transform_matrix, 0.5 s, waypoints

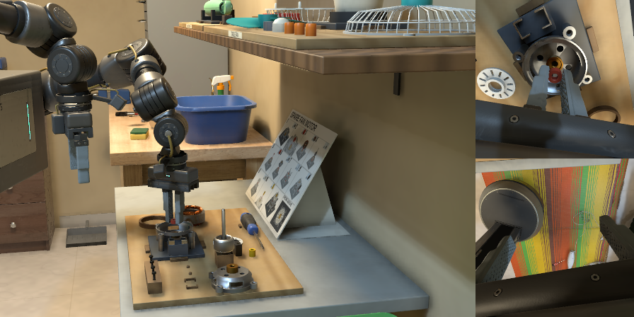R 411 -272 255, 0 0 -100, 50 -87 0, 110. L 544 -52 90, 0 1 -100, -95 31 0, 16. Base. Camera 915 -1448 558, -15 96 -22, 99 15 -1
right matrix: 0.865 0.501 -0.003 0.411 0.501 -0.865 0.003 -0.272 -0.001 -0.004 -1.000 0.255; gripper: 0.110
left matrix: -0.308 -0.951 -0.001 0.544 -0.951 0.308 0.007 -0.052 -0.007 0.003 -1.000 0.090; gripper: 0.016
base: 0.000 0.000 0.000

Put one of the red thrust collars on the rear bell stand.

right matrix: 0.865 0.501 -0.003 0.412 0.501 -0.865 0.003 -0.271 -0.001 -0.004 -1.000 0.255
left matrix: -0.308 -0.951 0.001 0.544 -0.951 0.308 -0.005 -0.052 0.004 -0.003 -1.000 0.086; gripper: 0.007
